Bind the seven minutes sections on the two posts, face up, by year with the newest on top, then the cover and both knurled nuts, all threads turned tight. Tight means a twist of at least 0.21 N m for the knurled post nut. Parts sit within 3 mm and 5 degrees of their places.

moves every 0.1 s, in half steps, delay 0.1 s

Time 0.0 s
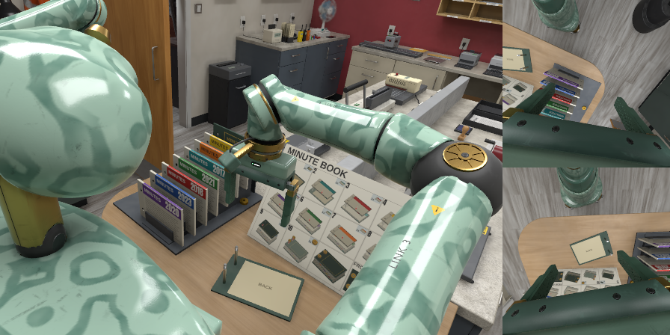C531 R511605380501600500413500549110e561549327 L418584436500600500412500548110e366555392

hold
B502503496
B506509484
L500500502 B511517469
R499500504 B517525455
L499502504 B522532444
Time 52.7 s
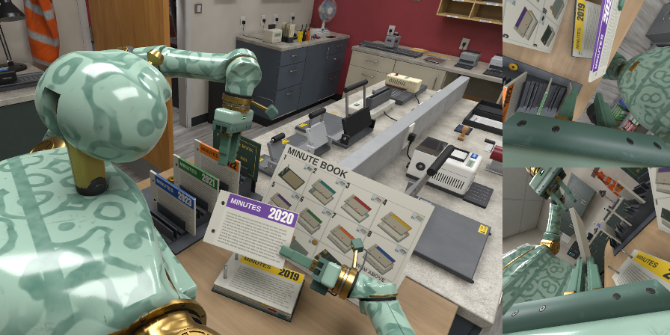C531 R529640391412492547527573563006e565620298 L492607430490597478455476414031e429561458

R520528490449502519500 L446524588515514494500
R520526490449500519500e507478500 L444524592515514494500
R520526490450500520500 L444524592514516492500
R518526491450502520500 L444526592514516492500
R517532492455502517500 L448532584515514494500
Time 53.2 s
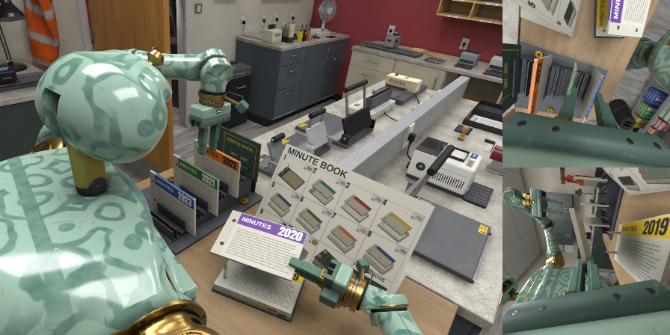C531 R535647389413500550512597521006e566616297 L478614454496599490443490419031e410566460

R514538492462500513500 L453548578514512495500
R509540496476500511500 L463560560511510494500
R503534498 L476566538506506498500
R499526498 L488558517504504499500
R499514498 L496540505e496508501
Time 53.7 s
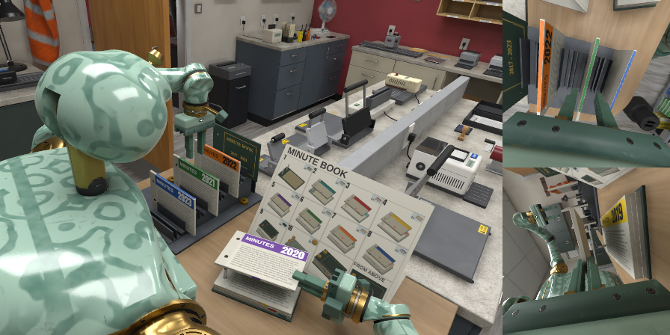C531 R537657388413505550504600497006e566617300 L469628469499600499436499423031e397576461

R500504500500500500500 L499520498
L499506498
hold
hold
hold
R499498498
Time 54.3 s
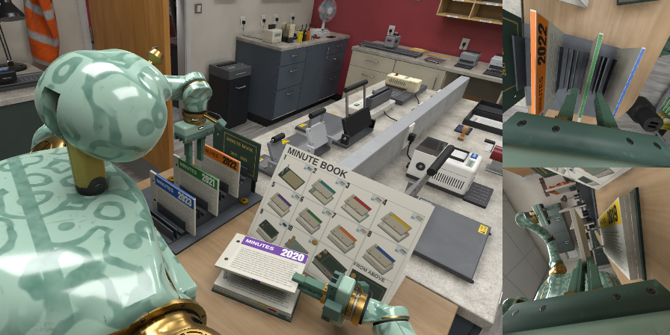C531 R537658388413506550504600497006e565618301 L469632469500600500435500424031e397577461

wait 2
R499500498 L500502500
R499502498
R499506498501498502500 L499504498
R499508498 L499508498
R500508500503498500500 L499510498
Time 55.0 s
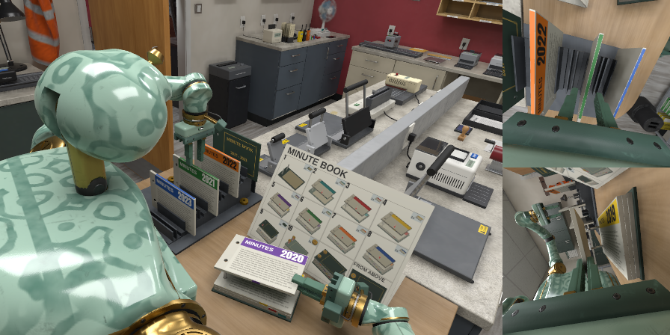C531 R537659388413505549504600497006e565618301 L469633469500600500435500424031e397577461

R500508500 L499510498
R500510500 L499510498
R499510498 L499510498
R499508498 L500510497
R499508498 L500510497
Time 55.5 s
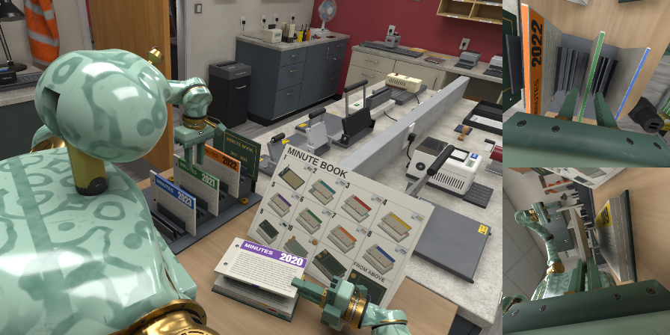C531 R537662387413505548504600498006e564620303 L469636469500600500435499424031e397578461

R500510500 L500510500
R500508500 L500510500
R500506500 L499510498
R499506498 L499510498
L499510498
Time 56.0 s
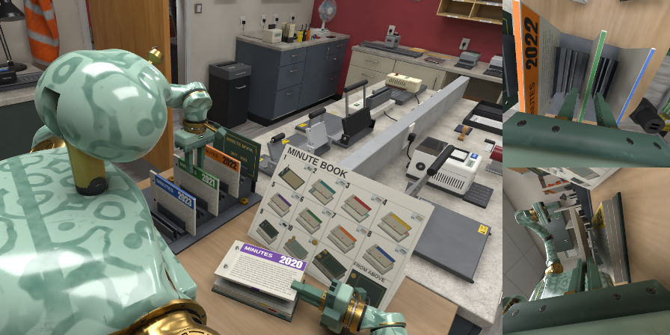C531 R537665388413505548504600498006e563622304 L469638469500600500435499424031e397579461

L499510498
L499510498
L499508498
L500508500
L500506500
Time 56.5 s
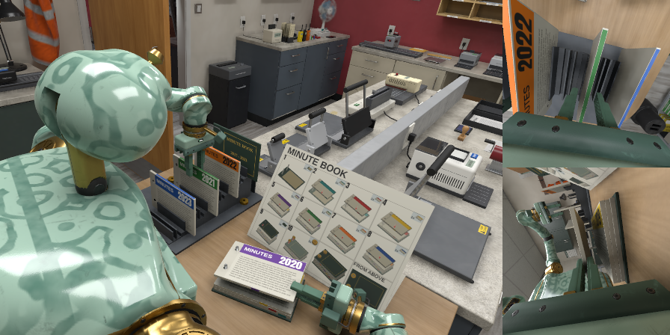C531 R537665387413505548504600498006e563622304 L469641469500600500435499424031e397580461

hold
L499500498
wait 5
L499498498
hold
hold
R500500500500500500500
R500504500498500497500
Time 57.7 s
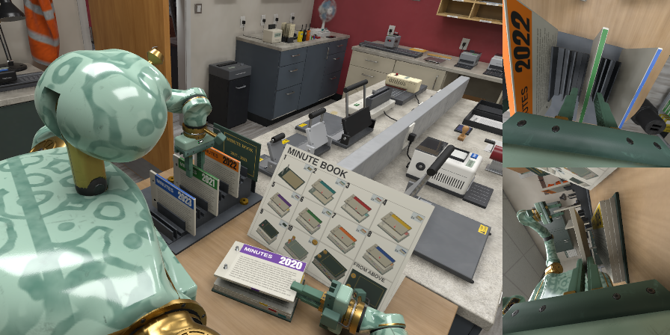C531 R537665387413505548504600498006e563622304 L469642469500600500435500424031e397580461

R497506500497500492500
R497508500497500492500
R498506501497500492500
R498504501498500494510 L499500498500500500468
R499500498499500498508
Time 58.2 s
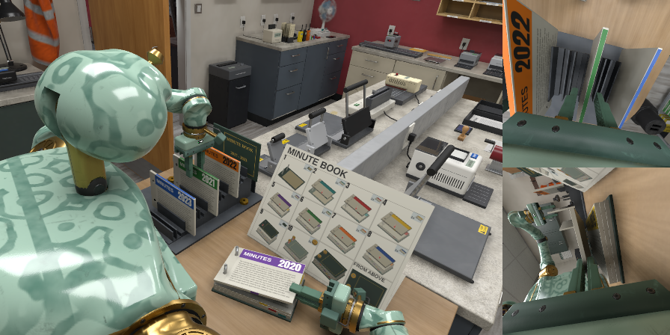C531 R537667388413512548511599494006e564621304 L469642469500600500435500424031e397580461

R499500498
hold
R502500499 L500496500
R507498492 L500488500
R515498486 L499474498
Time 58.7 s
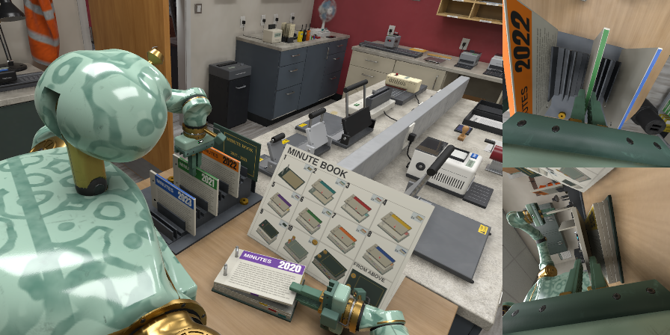C531 R537667388413512548511599494014e564621303 L469642469500600500435499424006e397580461

R529496476 L499450498
R536490471503500498500e507486490 L502430496
R528464474514498495500 L515414486
R511436484527498492500 L530406473
R493416498539498488500 L542412453498498501500
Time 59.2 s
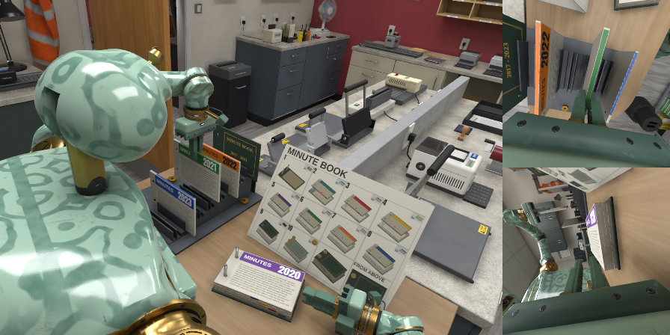C531 R544662382413511549513599501014e565618300 L471626467500600500435500424006e398576461

R479414508545498486500 L546426435495494504500
R468428517548496487500 L540454417489488506500
R461444522549496485526 L534476402484484509500e552472496
R456456525549498485500 L528492391481480512500
R456460525549498485500e497510510 L525498386481478512500
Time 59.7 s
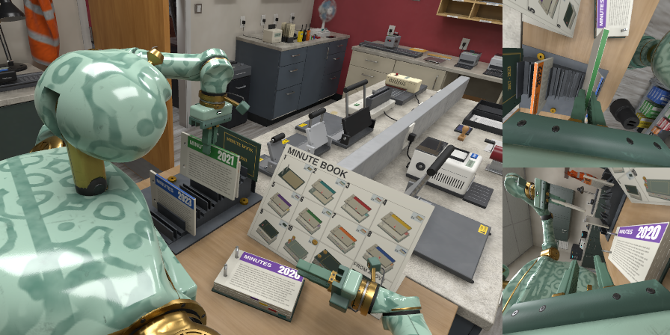C531 R537644386413502549525588541040e567615294 L481612447494599491443490419006e411565460

R456462525550498487500e496512515 L524502382478478511500
R456460525550498487500 L525504386478478511500
R456462525549498485500 L535502394480480510500
R458464524546498485500 L548502401484482509500
R463468520542498489500 L559502423489488506500
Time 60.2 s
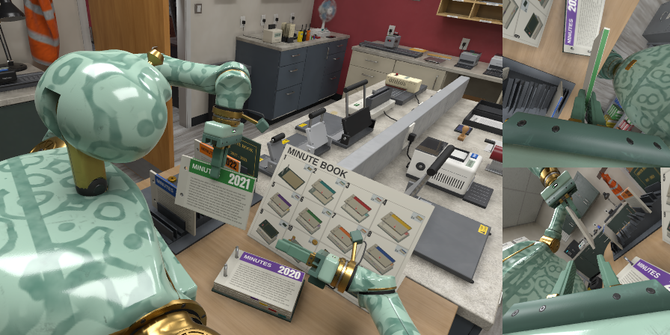C531 R526634393411491545532557575040e566618298 L490612418488595473461470413006e427565460

R468474517536498491500 L562500446492492503500
R477482512525498494500 L547500469e550496483
R486488508515498496500 L531500484e529496488
R492492503506500498500 L515500494e511496494
R496496501502500499460
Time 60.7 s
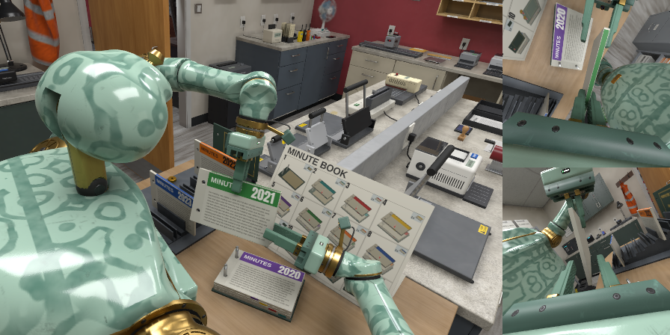C531 R519629396410486541534535587040e564621303 L502613408487594468466466412006e443565456

R499498498
hold
hold
hold
hold
L497500500500500500525
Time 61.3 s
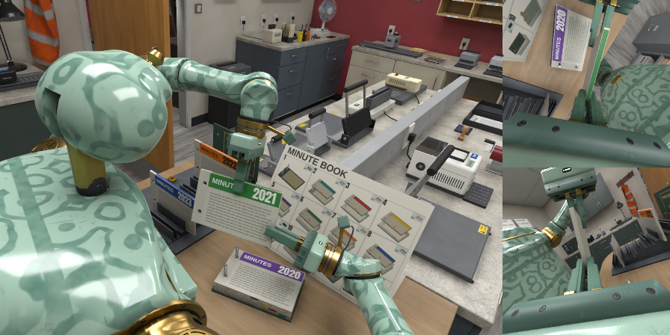C531 R519629396410486541534535587006e564621303 L502613408487594468466466412006e443564455

hold
hold
L500498500
R502502496 L501492502
R508508491 L501484504
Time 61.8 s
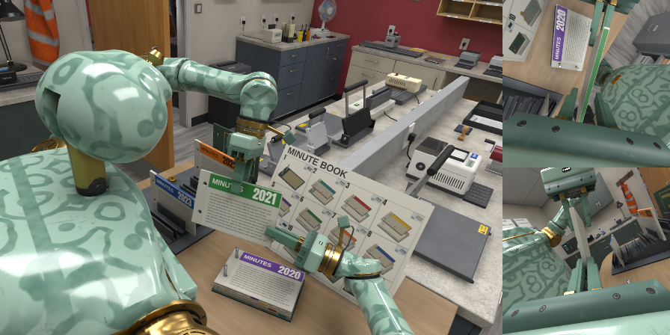C531 R519629396410487541534535587006e564621303 L502613408487594468466466412031e443564455

R519516486495500504500 L502470516502502499500
R530526480485502506500 L501452534
R533532480473502510500 L495456559505506496500
R526532485459500516500 L482478586508510494500
R520528490452500519500 L474498605512512493500
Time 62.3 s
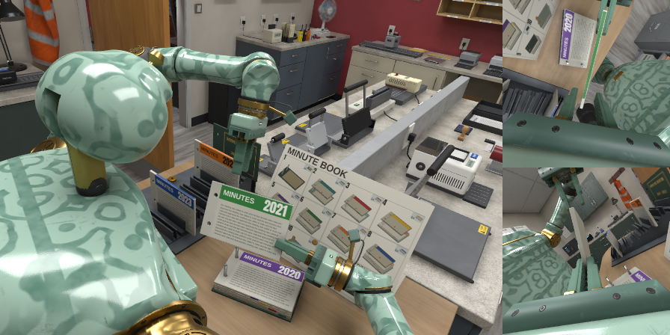C531 R526635392411488543533549581006e564622299 L502604417488595471463468413031e440560455

R518526494449502519500e507482492 L469508611514514492500
R520526493447502520500e508480494 L469512611514514492500
R520526490447500520500e506482495 L469514611514514492500
R520528490450500520500e505486496 L469516611515514494500
R521528492450502520500 L470514613515514494500
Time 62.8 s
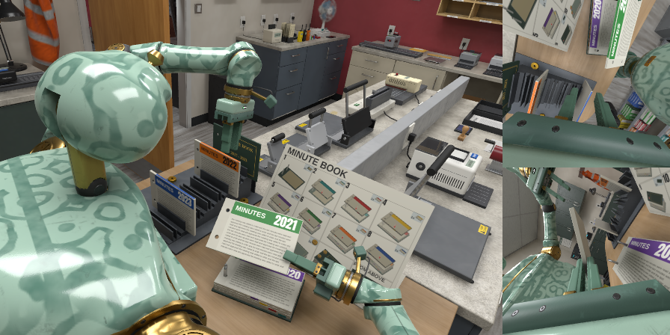C531 R531643390412496548522585547006e566618297 L494607446492598482451481415031e427560458

R520526490450502520500 L470514613515516494500
R520526490449502519500 L470514613514516492500
R518530491453500518500 L470520610514514492500
R512538493464500515500 L469532606514514492500
R508540497477500510500 L475550586511512494500
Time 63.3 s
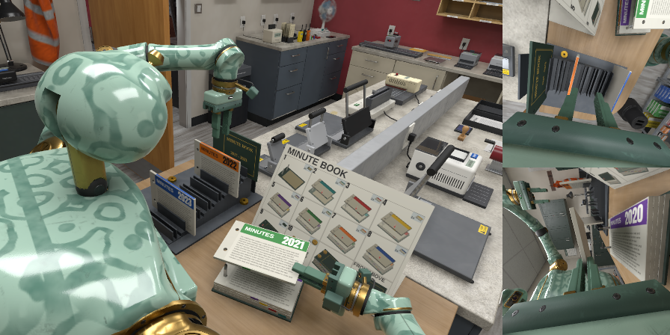C531 R537651388413504550507600504006e567614298 L486611475498600494439494421031e418563459

R502536499 L484564555508506497500
R500524500498500501500 L492562526506502498500
R499514498 L497546510504502499500
R499504498 L498524501
hold
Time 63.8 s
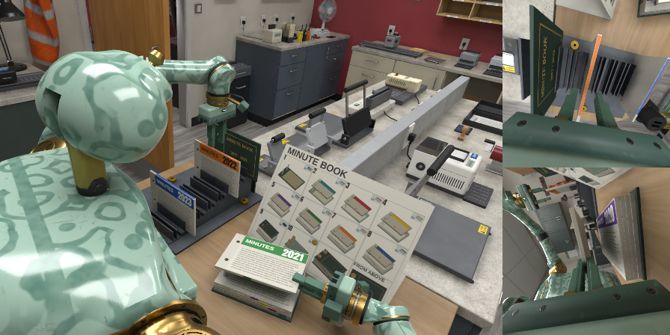C531 R537658388413505549504600497006e566618301 L483625486500600499435499424031e414570462

hold
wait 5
R500500500 L500500500
R500502500 L500502500
R497504500 L502506499
R497506500 L499508498
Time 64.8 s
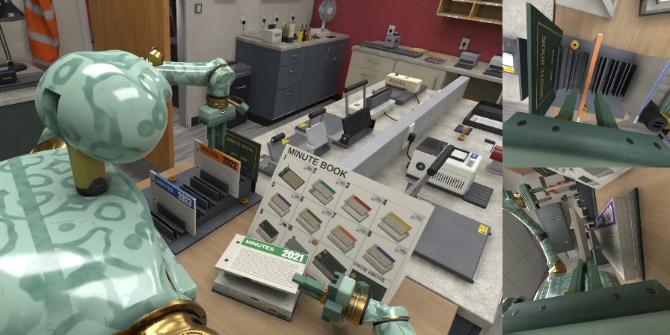C531 R537659388413505549505600497006e565618301 L483626486500600500435500424031e414571462

R499508498 L499510498
R499510498 L500510500
R499510498 L500510500
R500508500 L500510500
R500508500 L499510498
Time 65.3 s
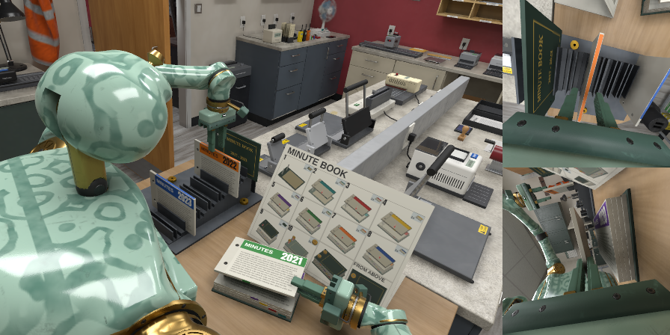C531 R537661388413505549505600497006e565620302 L483629486500600500435500424031e414572462

R499508498 L499510498
R497508500 L499510498
R498508501 L500510500
R500508500 L500510500
R499506498 L500510500
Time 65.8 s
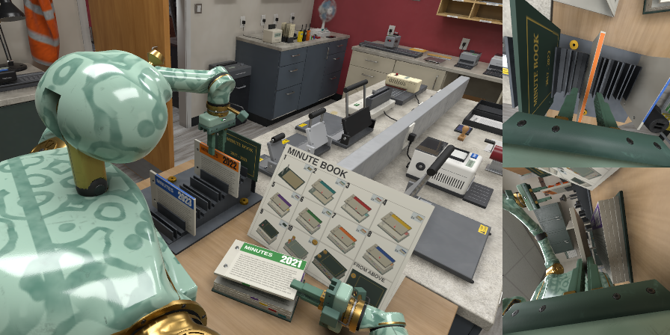C531 R537664388413505549504600497006e564621303 L483632486500600500435500424031e414574463

R499502498 L499510498
L499510498
L500510500
L500510500
L499508498
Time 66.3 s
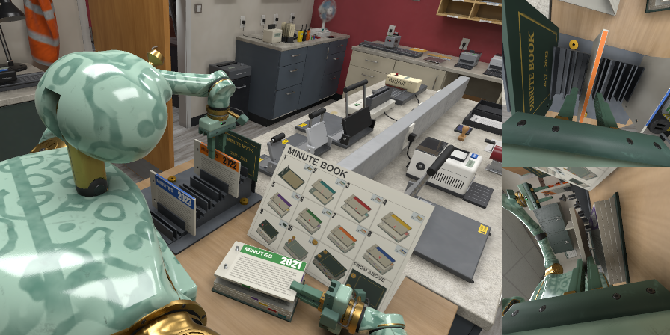C531 R537665388413505549505600497006e564622303 L483635486500600500435500424031e414575463

L499506498
hold
hold
hold
R499500498
R499502498499500498500
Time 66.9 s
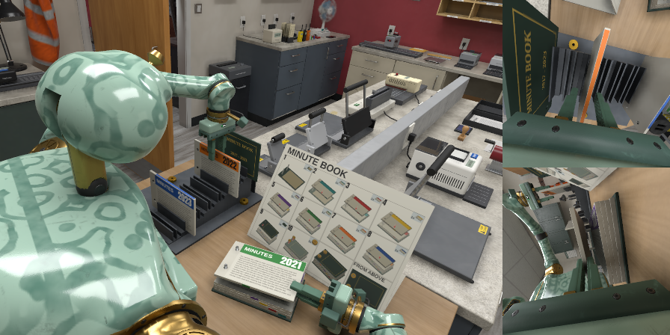C531 R537665388413505549505600497006e564622303 L483636486500600500435500424031e414576463

R499506498498500497500
R500506500498500494500
R498506501499500496500
R497502500500500497510 L499500498500500500468
R499502498500500500508
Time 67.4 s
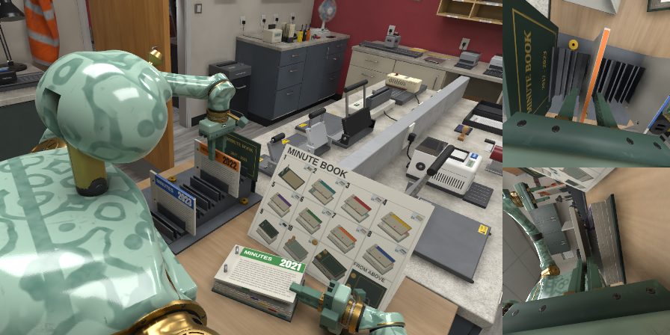C531 R537667388413510549508600495006e564621303 L483636486500600500435500424031e414576463

R499500498500500500500
hold
R500498497 L500496500
R508498494e501492502 L500488500
R518498487 L499474498
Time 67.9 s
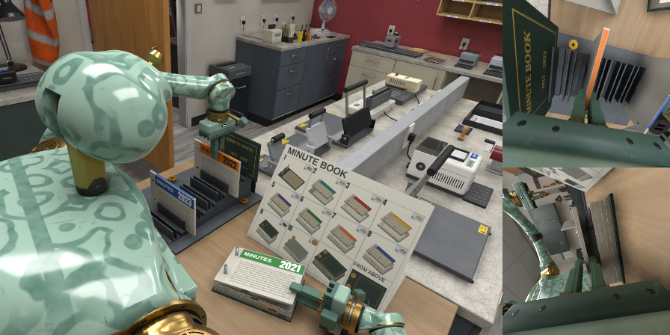C531 R537667387413510549509600495014e564621303 L483636486500600500435500424006e414576463

R528496477 L499452498
R534490469502500499500 L502432496
R528466474514500495500 L518416484
R514438485527498492500 L535414466
R493418498538498487500 L541428441497496502500
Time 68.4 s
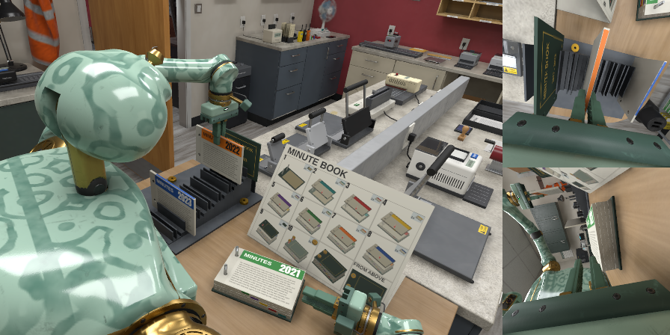C531 R544664382414509550510599499014e565619300 L485623485500600500435500424006e416570462

R479412508545498483500 L539448418494494505500
R468426517548498484500e505486486 L521472402489490506500e519476488
R461442522549496485526 L503490390488486507500
R456456525549496485500 L492500386486484508500
R455462527549498485500 L491504384484484509500
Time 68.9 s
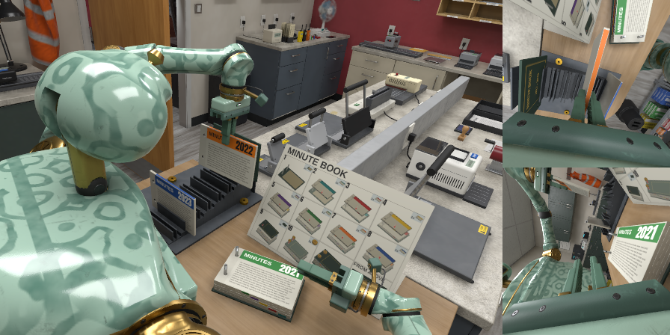C531 R537643386413499549523588542032e567614294 L492611460495600492442491419006e422562459

R456462525548500484500 L492504386483484510500
R456462525548498484500 L491502384483482510500
R456462525549498485500 L491502382483482508500
R458466524548498487500 L493502385483484508500
R461468522542498486500 L506502388484484509500
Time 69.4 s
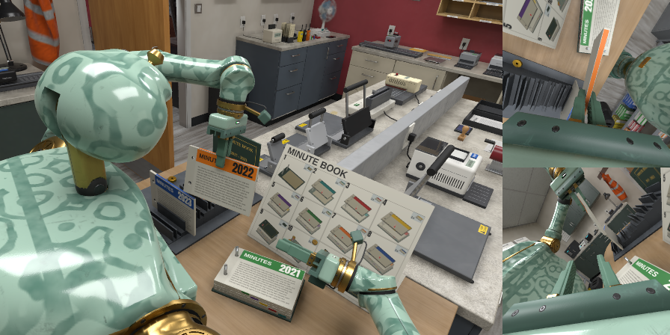C531 R526634393411490545532557576040e565619298 L490612430490597478457475413006e425564459

R468474517534498489500e497504520 L522502396486486508500
R478482511524500492500 L541500419491490504500e562500486
R488488507515500496500 L552500443494496502500e561494481
R494494502 L546500465496498501500
L531500482
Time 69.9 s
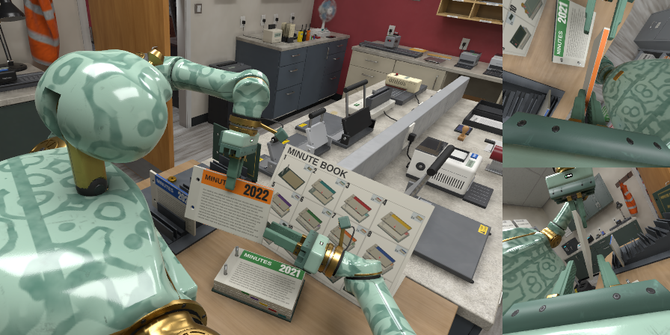C531 R520629396410486541534535587040e564620302 L499613409486594469466466413006e439564457

R497500500500500500500 L515500494
R497498500500500500460
L500498500
hold
hold
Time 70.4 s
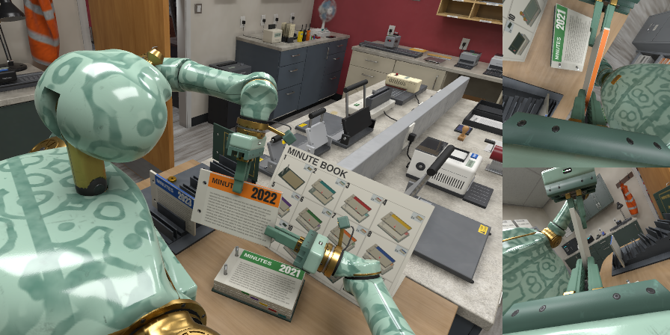C531 R519629396410486541534535587006e564620303 L502613408487594468466465413006e443565455

hold
hold
L500500500500500500525
hold
hold
hold
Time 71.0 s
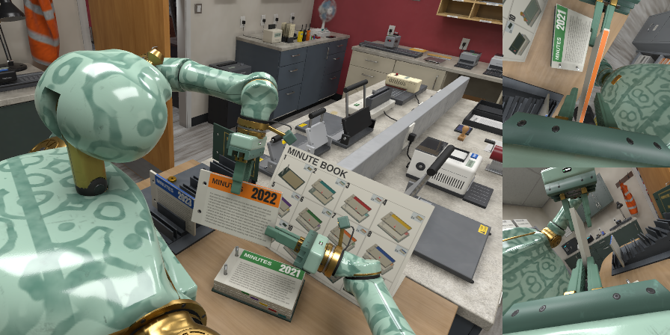C531 R519629396410487541534535587006e564620303 L502613408487594468466465413031e443565455

R502502496 L498492501
R508508491 L501482504
R519516486496500501500 L496470515502502499500
R530526480486500505500 L487456532503504498500
R533532480473500510500 L466466551506508495500
R525532486459502516500 L438498564511512492500
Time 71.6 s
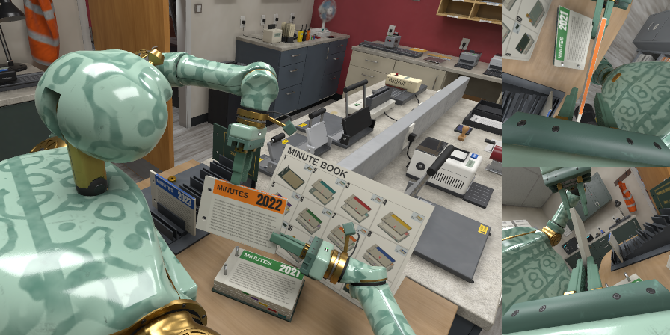C531 R523632394410487542534539586006e564621301 L501607411487594469465467413031e441562455

R518526491452502519500 L420524570514516492500
R517526492448500521500 L414534572516516491500
R520526490447500520500 L414536572516516491500
R520526490447500520500 L413536571517518492500
R521526492449502519500e506480498 L413536571517518492500
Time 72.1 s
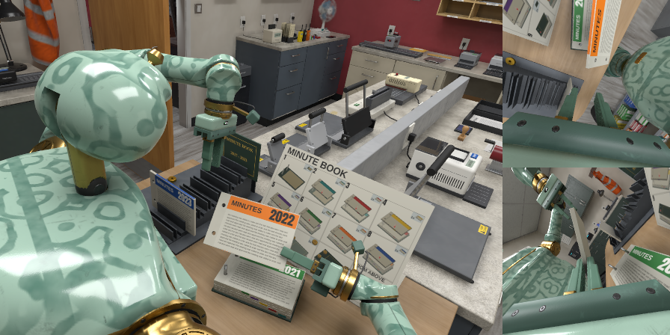C531 R530641391412493547525576560006e565619298 L482612429492598482452480415031e417565460

R518528491450502520500e507482502 L413536571515516494500
R520528490449502519500 L417544570515516494500
R520528490447500520500 L424554565515516494500
R518530491453500518500 L439564551512514493500
R512538493464500515500 L460572533508508497500
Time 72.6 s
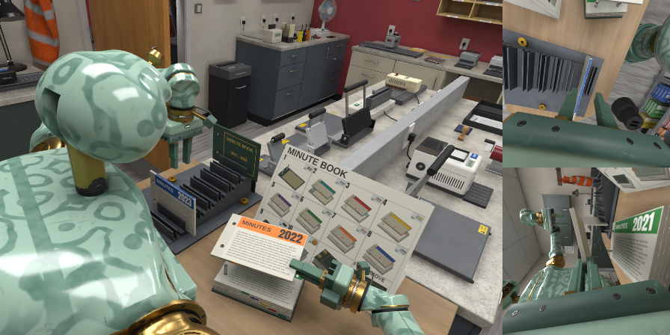C531 R535648388413502550511598516006e567614298 L461623448498600496438495421031e390578459

R509540496477500510500 L478566517504504499500
R504536499 L492546506
R500526500498502501500 L497526500
R497514500 L499510498
R499504498
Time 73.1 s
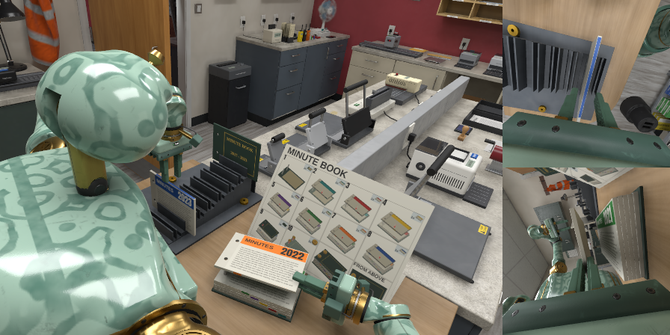C531 R537657388413505549504600497006e566617301 L455637452500600499435499424031e382587457

hold
hold
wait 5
R499500498 L499500498
R499502498 L499502498
R500506500 L500506500
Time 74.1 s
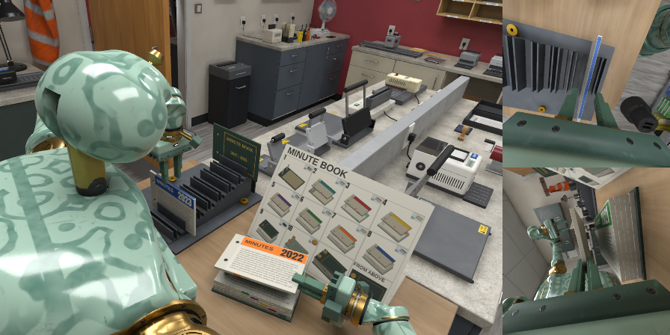C531 R537658388413505550505600497006e566617301 L455637452500600499435499424031e382587457

R500508500 L500508500
R500508500501500502500 L498510501
R500508500 L497510500
R499510498 L499510498
R499510498 L499510498
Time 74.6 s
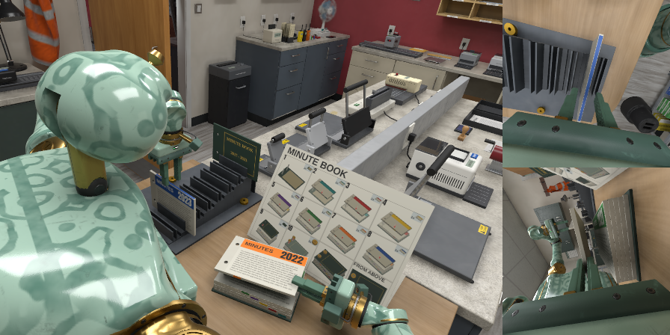C531 R537660388413505550504600497006e565619302 L455640452500600499435499424031e382587457

R500510500 L499510498
R500508500 L500510500
R497508500 L498510501
R499508498 L497510500
R499508498 L499512498
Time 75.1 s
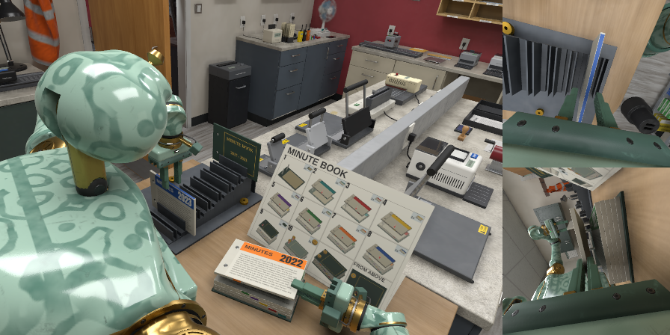C531 R537663388413505550504600497006e564620303 L455643452500600499435499424031e382588457

R500506500 L499510498
L500510500
R499500498 L498510501
L497510500
L499510498
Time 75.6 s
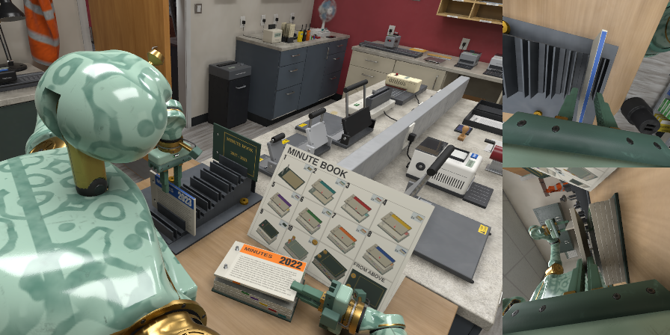C531 R537665388413505550504600497006e564621303 L454646452500600499435499424031e382589457

R500498500 L500508500
L500506500
hold
L499502498
hold
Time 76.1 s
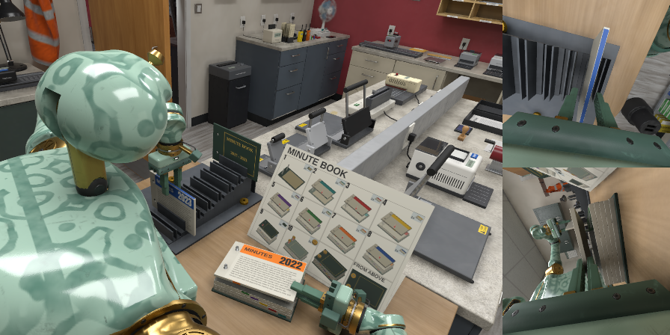C531 R537665388413505550504600497006e564622304 L454648453500600499435499424031e382589457

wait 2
R499500498502500499500
R499500498500500497500
R497500500499500496500
R497500500499500496510 L500498500501500502468
R499500498499500498508
